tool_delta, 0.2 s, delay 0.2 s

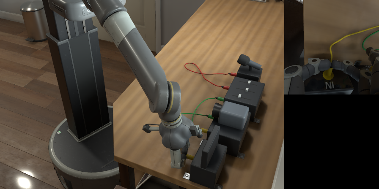R 104 820 723, 24 97 10, 31 -17 94, 0, tips 0 -14 158, 30 94 177, 0 9 159, -30 94 177. Base. Camera 856, -2 61 79, 100 4 0

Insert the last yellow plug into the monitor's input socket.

R486500501500500500500t500507496i500501500m500491495r500501500 B500500500
